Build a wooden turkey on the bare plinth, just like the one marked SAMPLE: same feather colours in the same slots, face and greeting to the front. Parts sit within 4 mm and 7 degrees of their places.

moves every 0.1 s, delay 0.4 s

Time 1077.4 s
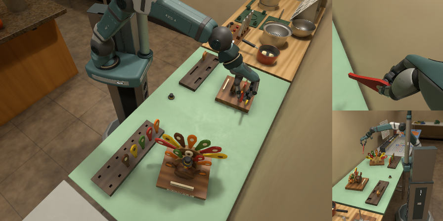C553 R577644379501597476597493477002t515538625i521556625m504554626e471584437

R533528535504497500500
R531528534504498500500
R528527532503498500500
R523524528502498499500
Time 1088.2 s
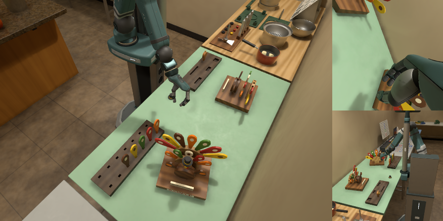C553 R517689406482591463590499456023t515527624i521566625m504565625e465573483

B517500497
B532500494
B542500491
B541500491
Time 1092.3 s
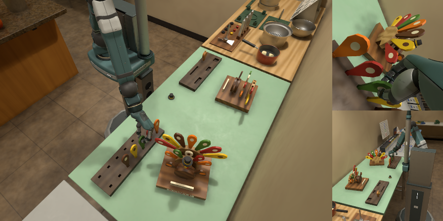C553 R475701363476591466582500442010t515533624i521558625m504558625e441579439

Rt501512496i499494497m501498498
Rt502520493i499491495m501496497
R500498500t502519493i499489495m501495497
R500494500t502519493i499487495m500493497
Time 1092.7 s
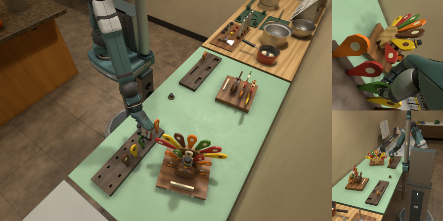C553 R475701363476591466582500442005t515533625i522554626m504553626e441579439

R500489500
R500485500
R499482500
R499479500
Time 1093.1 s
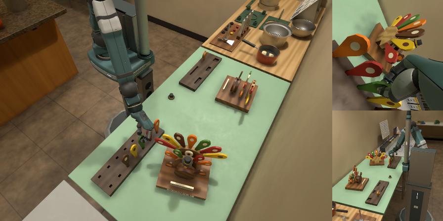C553 R475701363476591466582500442003t516536624i521554625m504554625e440578440

R500483500
R500492500
hold
R499500500
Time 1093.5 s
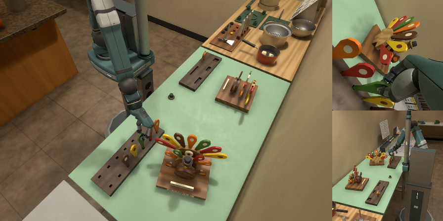C553 R475694363476591466582500442002t516536624i521554626m504553625e438575444

hold
Ri499489495
R500500500
hold
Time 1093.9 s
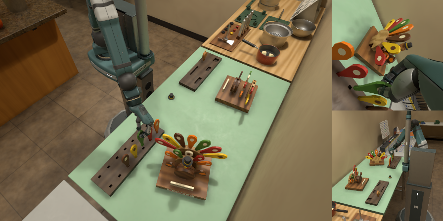C553 R475691362476591466582500442002t516536624i521554626m504553625e438574446

hold
Rt501518493
hold
hold
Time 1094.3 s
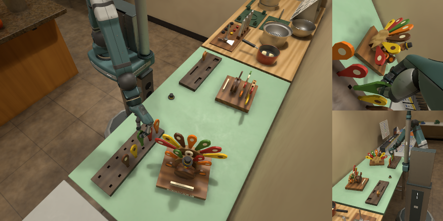C553 R475691363476591466582500442002t516536624i522554625m504553625e438574446

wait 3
R501484500
R503467499
R508456499500500499500
R515453498501500498500
R524454497502499498500
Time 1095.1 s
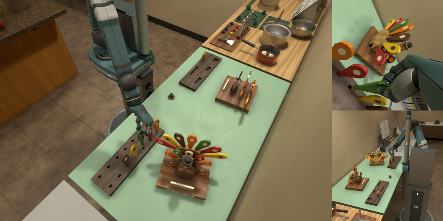C553 R475690363475591466582500442002t516536624i522554625m504554625e437573447

R529457498503499498500
R533460500503498497500
R537463501503498497500
R541467502503498496500
